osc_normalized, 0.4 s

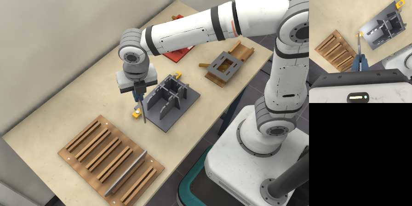R 421 252 201, -1 1 -100, -53 -85 0, 5. Camera 71 586 928, 35 -41 -85, -76 -64 0

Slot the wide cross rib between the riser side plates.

[-0.031, -0.296, -0.030, 0.004, -0.003, 0.448, 1.00]
